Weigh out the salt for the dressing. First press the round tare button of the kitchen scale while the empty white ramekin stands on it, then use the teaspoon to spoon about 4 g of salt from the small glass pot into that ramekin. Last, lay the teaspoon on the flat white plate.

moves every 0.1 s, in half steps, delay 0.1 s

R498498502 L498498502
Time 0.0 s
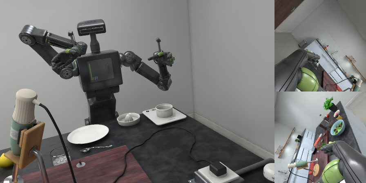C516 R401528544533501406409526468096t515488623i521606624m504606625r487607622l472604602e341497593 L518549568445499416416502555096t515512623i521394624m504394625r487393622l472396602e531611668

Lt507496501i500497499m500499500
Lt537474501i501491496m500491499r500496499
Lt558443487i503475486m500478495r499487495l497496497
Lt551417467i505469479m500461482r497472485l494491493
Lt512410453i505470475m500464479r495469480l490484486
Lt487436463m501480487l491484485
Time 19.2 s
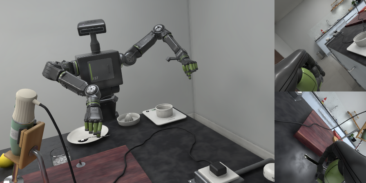C516 R439611478490595470526473407000t518537605i519552607m507544567r490542560l479541554e376546556 L563589598506587450491550586000t521456580i517453624m506456574r490460566l478461560e534521702

R489466492505502485500
R484456487507502479500
R477454482509504471500
R471458477511506467500
R470468475512504465500
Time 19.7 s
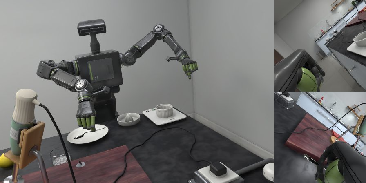C516 R436602474508597476518475405000t518537605i519552607m507544567r490542560l479541554e369544556 L563589598506587450491550586000t521456580i517453624m506456574r490460566l478461560e534521702

R469478477512504465500
R467482476512506465500
R467482476510506465500
R465482476510504465500
R465484478512504465500
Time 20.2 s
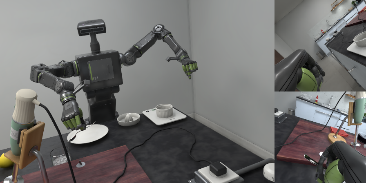C516 R429596467538591485506481402000t518537605i519552607m507544567r490542560l479541554e359548556 L563589598506587450491550586000t521456580i517453624m506456574r490460566l478461560e534521702

R467484476512504465500
R469484477510506465500
R467484476510506465500
R467484478511504467500
R471484481509504469500
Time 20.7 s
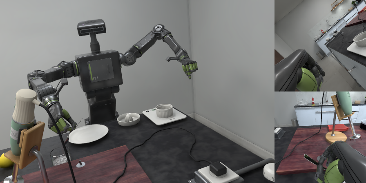C516 R421592461565576492497492400000t518537605i519552607m507544567r490542560l479541554e353556556 L563589598506587450491550586000t521456580i517453624m506456574r490460566l478461560e534521702

R476486484508504473500
R484490489505502483500
R491494494504502490500
hold
R498496502500500498500
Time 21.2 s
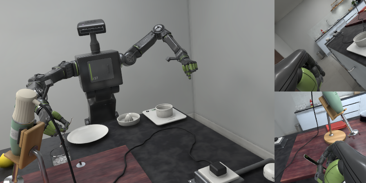C516 R417589457577564494493499400000t517537605i519552607m507544567r490542560l479541554e354561556 L563589598506587450491550586000t521456580i517453624m506456574r490460566l478461560e534521702

hold
hold
R497506504498500498500
R497514504499500496500
R493524503499500492500
